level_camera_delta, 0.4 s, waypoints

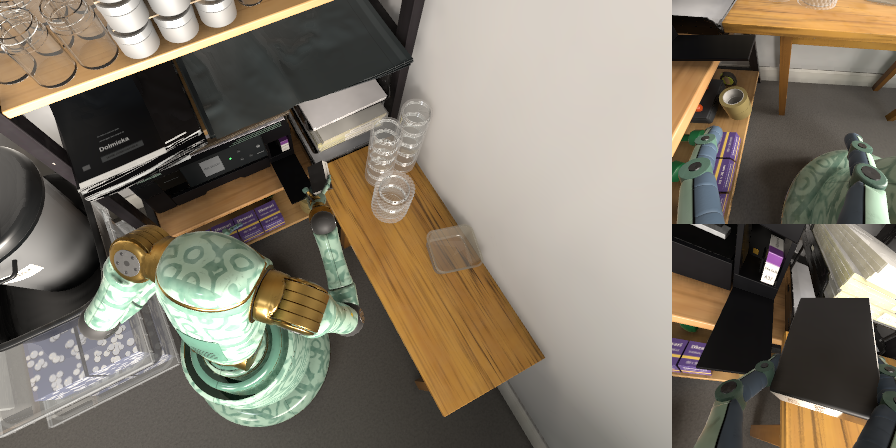R -71 1023 509, -20 49 85, 79 -43 44, 52, tips 0 -4 96, 0 59 89. L -262 1049 358, 73 58 37, 45 0 -90, 83, tips 0 50 96, 0 -49 97. Camera 1131, 0 93 36, 100 0 0

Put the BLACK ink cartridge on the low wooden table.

R534511501487509532485t500527473i500472507 L500500500
